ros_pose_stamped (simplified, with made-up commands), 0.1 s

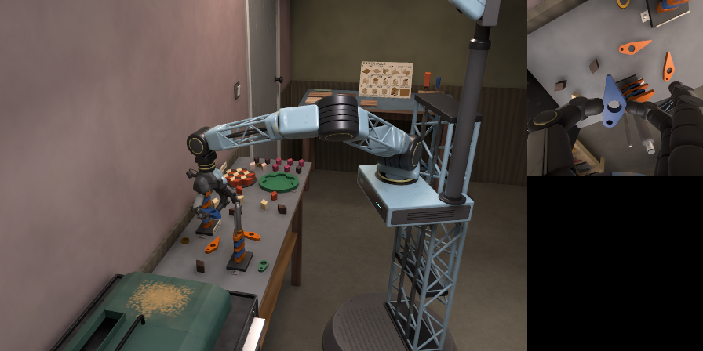R 762 92 214, -5 1 -100, -71 -70 3, 32, tips 0 -29 157, 30 98 176, 0 26 159, -30 98 176. Base. Camera 708 1483 1017, -8 -90 -43, -99 10 -2
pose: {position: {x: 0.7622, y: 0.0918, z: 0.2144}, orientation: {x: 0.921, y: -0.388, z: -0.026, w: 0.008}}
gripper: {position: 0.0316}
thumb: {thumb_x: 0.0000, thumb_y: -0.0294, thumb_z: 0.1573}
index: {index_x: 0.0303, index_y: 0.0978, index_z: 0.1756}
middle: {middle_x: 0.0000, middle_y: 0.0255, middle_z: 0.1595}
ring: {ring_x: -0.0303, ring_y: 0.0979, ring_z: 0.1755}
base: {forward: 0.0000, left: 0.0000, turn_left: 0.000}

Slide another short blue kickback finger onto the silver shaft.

pose: {position: {x: 0.7377, y: 0.0832, z: 0.2512}, orientation: {x: 0.858, y: -0.512, z: -0.027, w: 0.004}}
gripper: {position: 0.0167}
thumb: {thumb_x: 0.0000, thumb_y: -0.0129, thumb_z: 0.1500}
index: {index_x: 0.0303, index_y: 0.0977, index_z: 0.1757}
middle: {middle_x: 0.0000, middle_y: -0.0013, middle_z: 0.1455}
ring: {ring_x: -0.0303, ring_y: 0.0978, ring_z: 0.1756}
